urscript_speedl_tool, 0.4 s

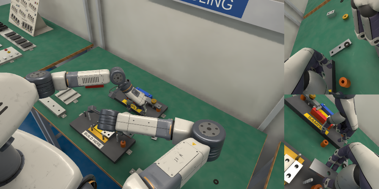R -50 727 504, -1 100 0, 54 0 84, 20, tips 15 29 124, 23 64 125, 5 64 125, -10 42 56, -22 42 51. L 5 755 636, 0 100 0, -95 0 32, 38, tips 15 -11 124, 15 -84 126, 6 -43 74, -10 -40 66, -21 -39 59. Base. Camera 832, 3 70 71, 100 -4 0

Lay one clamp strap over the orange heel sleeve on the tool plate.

speedl(in_tool([0.038, -0.042, 0.011, -0.01, 0.02, 0.15]), a=5) # right
rq_move(241) # right
set_thumb([0.000, 0.000, 0.000]) # right
set_index([0.000, 0.000, 0.000]) # right
set_middle([0.000, 0.000, 0.000]) # right
set_ring([0.000, 0.000, 0.000]) # right
set_little([0.000, 0.000, 0.000]) # right
speedl(in_tool([0.000, 0.000, 0.000, 0.00, 0.00, 0.00]), a=5) # left
rq_move(155) # left
set_thumb([0.000, 0.000, 0.000]) # left
set_index([0.000, 0.000, 0.000]) # left
set_middle([0.000, 0.000, 0.000]) # left
set_ring([0.000, 0.000, 0.000]) # left
set_little([0.000, 0.000, 0.000]) # left
set_base([0.000, 0.000, 0.000])
